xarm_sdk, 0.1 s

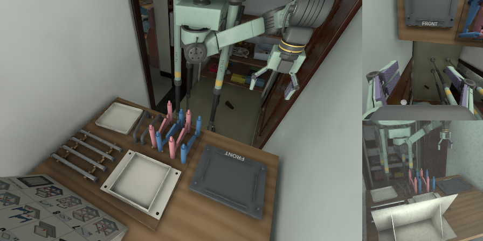R 462 346 275, 0 0 -100, -2 -100 0, 105. Base. Camera 1006 213 643, -62 -23 -75, -34 94 0
arm.set_servo_cartesian([462.3, 346.5, 274.9, -180.0, -0.1, -1.1])
arm.set_gripper_position(745)
base.move(0.0, 0.0, 0.0)

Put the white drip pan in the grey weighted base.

arm.set_servo_cartesian([465.0, 304.0, 271.9, -180.0, -0.1, -5.3])
arm.set_gripper_position(491)
base.move(-0.2, 0.1, 0.0)
